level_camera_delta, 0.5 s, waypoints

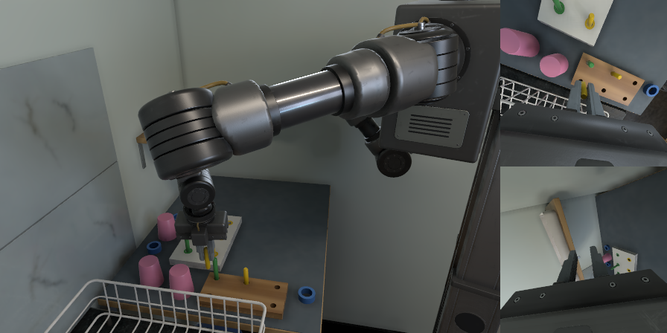R 89 358 1164, -84 50 20, 48 87 -11, 25. L -122 559 677, 1 99 16, 100 0 -5, 11. Base. Camera 1531, -1 44 90, 100 3 0

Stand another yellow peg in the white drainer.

R500500500 L513499686500500500489 B500500500
